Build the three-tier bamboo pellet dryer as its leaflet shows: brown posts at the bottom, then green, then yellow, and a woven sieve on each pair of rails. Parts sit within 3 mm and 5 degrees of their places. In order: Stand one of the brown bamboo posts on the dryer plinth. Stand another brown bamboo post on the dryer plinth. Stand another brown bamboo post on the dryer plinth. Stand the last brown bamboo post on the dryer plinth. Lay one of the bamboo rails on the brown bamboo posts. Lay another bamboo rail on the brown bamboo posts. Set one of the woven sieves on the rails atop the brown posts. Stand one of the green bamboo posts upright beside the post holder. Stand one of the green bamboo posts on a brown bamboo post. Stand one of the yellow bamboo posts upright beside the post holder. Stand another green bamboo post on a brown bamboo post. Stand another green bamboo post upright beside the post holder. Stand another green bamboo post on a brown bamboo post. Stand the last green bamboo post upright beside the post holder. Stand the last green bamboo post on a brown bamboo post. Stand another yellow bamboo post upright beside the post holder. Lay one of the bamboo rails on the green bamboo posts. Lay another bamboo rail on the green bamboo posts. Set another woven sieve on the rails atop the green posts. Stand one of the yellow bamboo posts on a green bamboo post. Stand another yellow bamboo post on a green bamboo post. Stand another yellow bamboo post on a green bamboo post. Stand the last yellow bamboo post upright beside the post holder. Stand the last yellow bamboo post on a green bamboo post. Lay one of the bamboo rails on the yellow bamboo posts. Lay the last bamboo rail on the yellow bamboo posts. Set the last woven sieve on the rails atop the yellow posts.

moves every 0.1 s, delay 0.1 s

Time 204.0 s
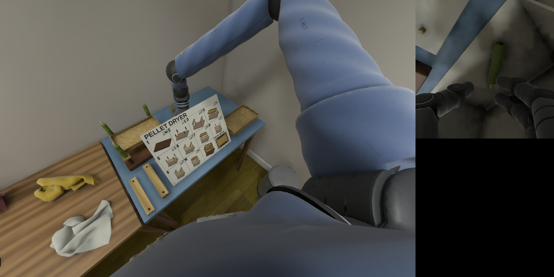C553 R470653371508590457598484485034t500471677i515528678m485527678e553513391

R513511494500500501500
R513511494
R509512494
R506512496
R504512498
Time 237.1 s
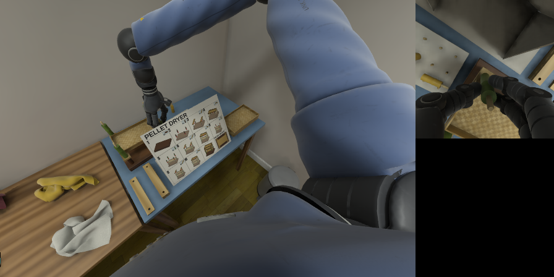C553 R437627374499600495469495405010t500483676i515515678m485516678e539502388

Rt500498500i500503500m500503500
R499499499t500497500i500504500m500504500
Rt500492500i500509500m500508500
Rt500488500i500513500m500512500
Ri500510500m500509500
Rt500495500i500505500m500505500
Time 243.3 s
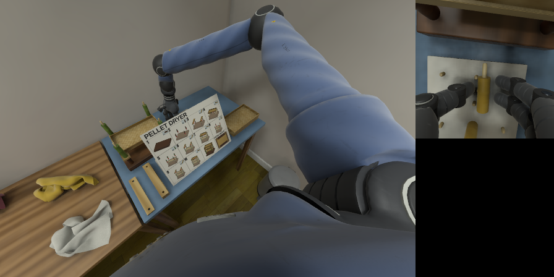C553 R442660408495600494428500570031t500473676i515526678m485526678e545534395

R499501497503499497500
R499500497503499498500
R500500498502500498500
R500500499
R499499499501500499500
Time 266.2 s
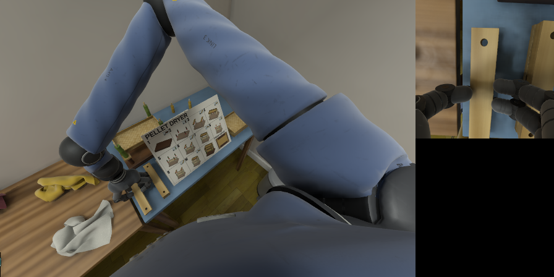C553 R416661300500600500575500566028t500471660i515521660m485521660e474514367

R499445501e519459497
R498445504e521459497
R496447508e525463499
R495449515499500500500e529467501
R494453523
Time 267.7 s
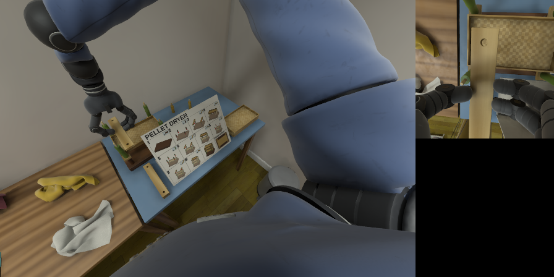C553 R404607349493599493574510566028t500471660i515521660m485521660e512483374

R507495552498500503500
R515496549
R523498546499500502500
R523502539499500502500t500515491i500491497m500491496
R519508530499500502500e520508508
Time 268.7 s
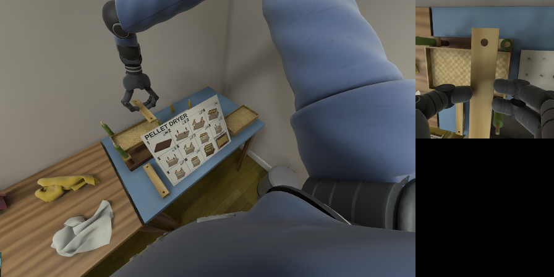C553 R416613387487598487573518566028t500471660i515521660m485521660e530491382

hold
hold
hold
R499499498
R499499498
hold
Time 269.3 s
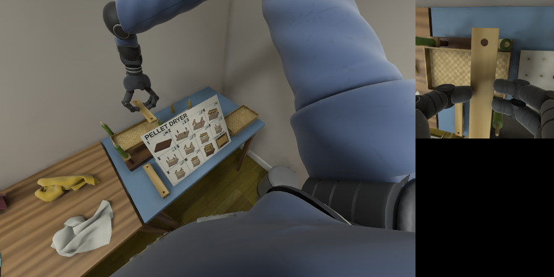C553 R416613387487598488573518566028t500471660i515521660m485521660e530491382

hold
R505500504
R511502509501500500500
R514503511
R512503509501500500500
R506502505
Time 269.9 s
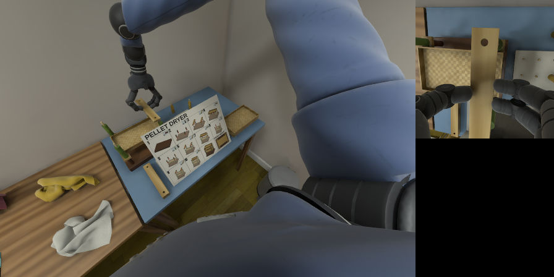C553 R420615390487598489573518566028t500471660i515521660m485521660e534491383

hold
hold
R499498498
hold
hold
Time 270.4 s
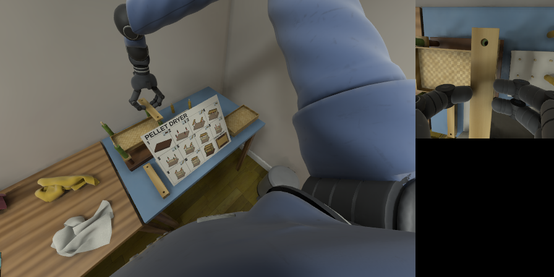C553 R421615392487599489573517566028t500471660i515521660m485521660e535492383

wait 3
R500499499
R500502499
R500504498
R499504498
R499503499
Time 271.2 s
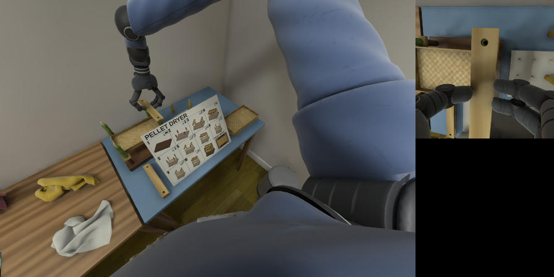C553 R421616392487599489573517566028t500471660i515521660m485521660e535492383

R499504499
R500504498
R500504498t500515490i500491497m500491497
R500503499
R499503499
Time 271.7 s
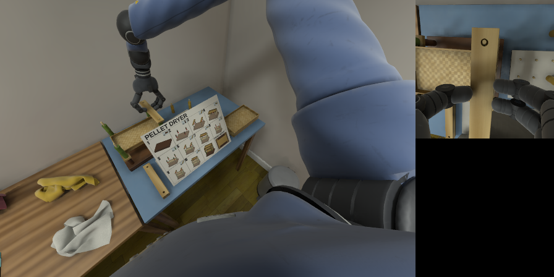C553 R421619392487599489573517566028t500471659i515521660m485521660e534494384

R499504499
R499504498
R500504498
R500504499
R500503499
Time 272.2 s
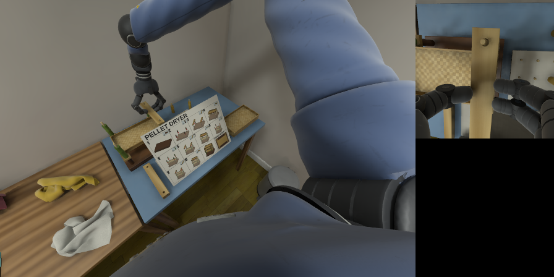C553 R421622392487599489573517566028t500471659i515522660m485522660e534496385

hold
hold
hold
Rt500508496i500495498m500495498
R499500499t500501500i500499500m500499500
Rt500498500i500502500m500501500
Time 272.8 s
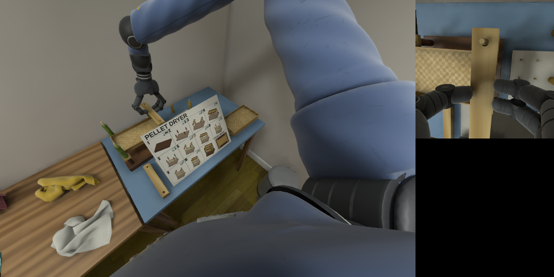C553 R421623392487599489573517566028t500471659i515521660m485521660e534496385

Rt500497499i500503500m500503500
R500499498t500496499i500505500m500505500
Rt500493500i500509500m500510500
Rt500495500i500510500m500510500
Rt500498500
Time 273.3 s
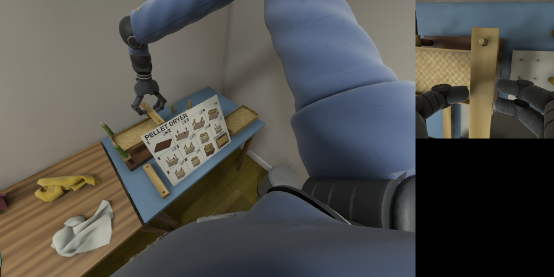C553 R421623392487599489573517566037t500466659i515526660m485526660e534496385

R499497499m500504500
R499489498
R498479495t500498503i500505505m500505505
R494472488t500497505
R488470480501500499500t500498503i500504505m500504505
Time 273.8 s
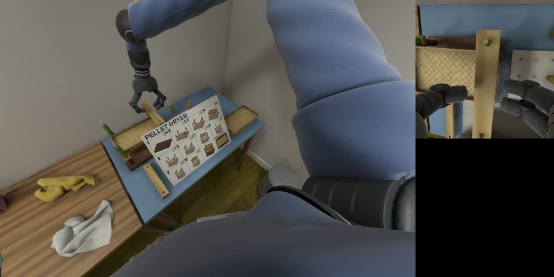C553 R421617391486599489573517566051t500463660i515536663m485536663e535494384

R481479469t500495510i500505512m500505512e481486491
R476492460t500495508i500502504m500502504
R475503455500500499500t500490512i500504508m500505508
R475510454500500499500t500497503i500501501m500502501
R475512455500500499500t500493505i500508506m500508506
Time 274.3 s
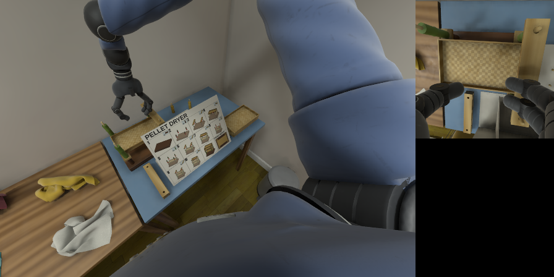C553 R410612372488599491574515566066t500454673i515542673m485543673e525488380

R475512455501500499500t500500501i500502502m500502502
R475512454t500493503i500510504m500509504
R475512453t500490501i500511502m500510502
R478513453500500499500t500482501i500519502m500518502e466508491
R483513452t500497500i500502500m500502500
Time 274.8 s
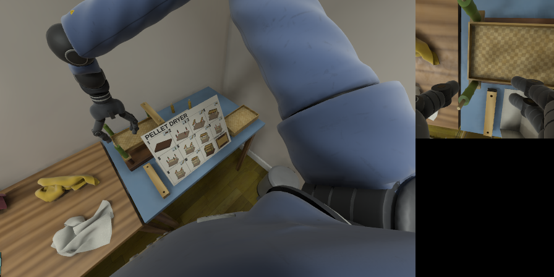C553 R397619347490599491574513566087t500445677i515555678m485554678e507492377

R493513450501500499500t500494500i500505500m500506500
R505513451t500496500i500503500m500504500
R518512455501501499500t500485500i500514500m500515500
R528511458t500481500i500521500m500520500
R534511462t500479500i500524499m500523499e505504504
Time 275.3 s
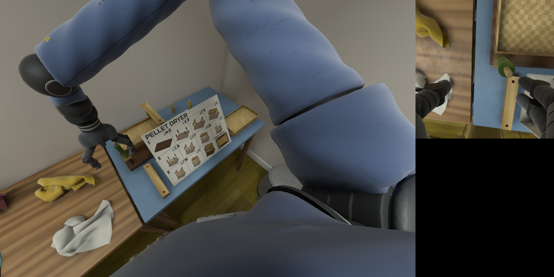C553 R400626322492599494575510566115t500430677i515567679m485568679e495495373

R537513466500500499500t500484499e505504504
R534520469
R530529472t500496500m500503500
R521536480t500498500
R512538488500500499500
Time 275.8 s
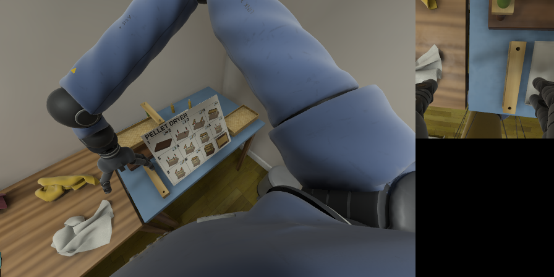C553 R416636307492600494575510566152t500411676i515588678m485588678e494500375

R505531494
R501521498e493515501
R500511499
hold
hold
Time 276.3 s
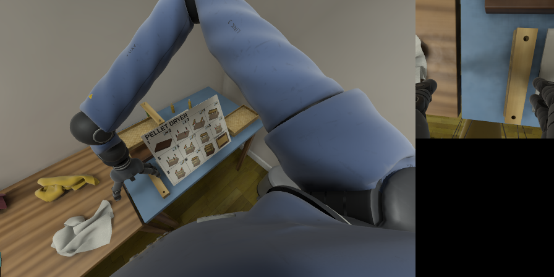C553 R420651304493600494575509565152t500410676i515588678m485588678e490511376

hold
R503506503
R507513507
R507517506500501500500
R504518503
R501518501
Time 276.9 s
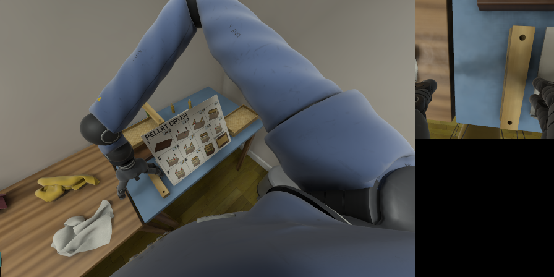C553 R422656306493600494575509565152t500410676i515588678m485588678e491515378

R499517499t500503500i500497500m500497500
R494510495t500505501i500496501m500497501
R490504491t500504500i500496500m500497500
R488501488t500503500i500499500m500499500
R487500487t500504501i500496501m500496501
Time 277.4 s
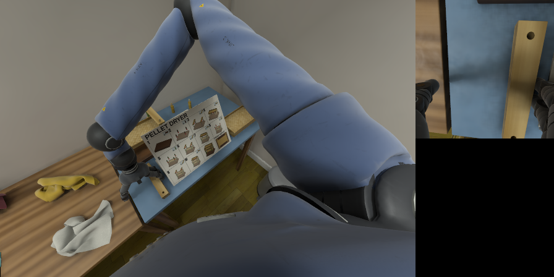C553 R420664305493600494576509565149t500414677i515585678m485586678e488521378

R486499487
R486499488t500504501i500495501m500495501
R490498492i500496501e492498495
R495495495
R499486498t500501500i500497500m500498500
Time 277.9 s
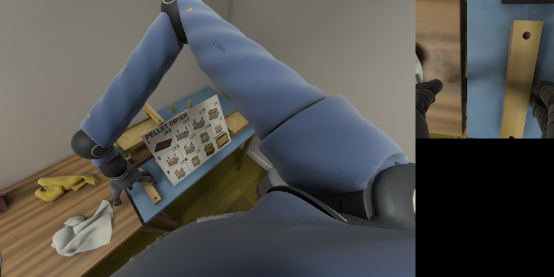C553 R414663300493600494576509565139t500419678i515581679m485581679e480521373

R500477499t500502500i500497500m500498500
R500475500t500503500i500497500m500497500
R500479499t500505501i500496501m500496501
R500488498t500500499i500499499m500499499
Rt500501500i500499500m500499500
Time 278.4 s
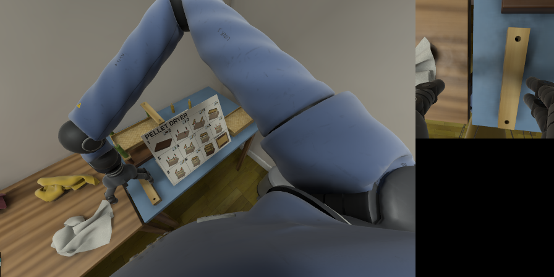C553 R414653299493600494576509565132t500423678i515577679m485577679e483514373

Rt500510501i500492501m500493501
Rt500500499i500500499m500501499
Rt500506500i500495500m500496500
R500499499t500493498i500505499m500503499
Rt500494499i500505499m500503499
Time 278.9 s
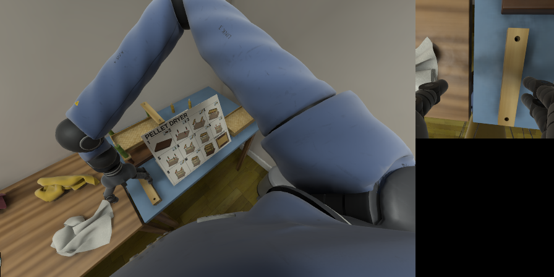C553 R414652299493600494576509565124t500427678i515572679m485574679e483513373

Rt500490499i500509499m500507499
Rt500492501i500511500m500511500
Rt500489500i500508501
Rt500493500i500507500m500508500
Rt500496500i500506500m500505500
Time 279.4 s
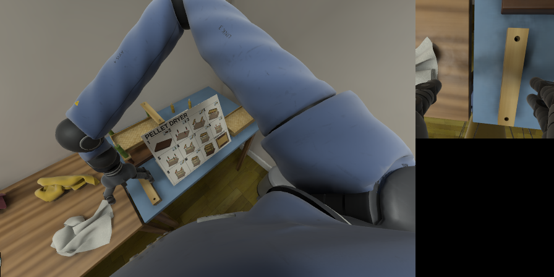C553 R414652299493600494576509565147t500415678i515585678m485585679e483513373

Rt500496499m500504499
hold
hold
R500489499
R500476500t500502500i500499500m500499500
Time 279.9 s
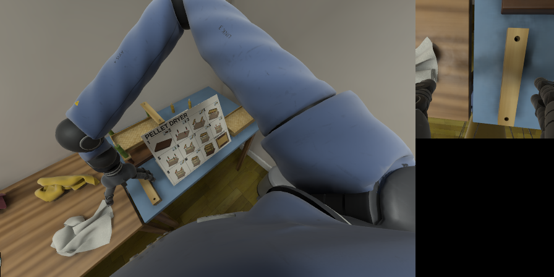C553 R414652299493600494576509565152t500408676i515591678m485590678e483513373

R500463501t500505502i500497501m500496502
R501454501500500499500t500504500i500497499m500496500e515466496
R503449503501500498500t500505500i500490500m500495500e516462494
R504448506t500507499i500490499m500493499e520461494
R506454510501500498500t500510499i500489499m500489499
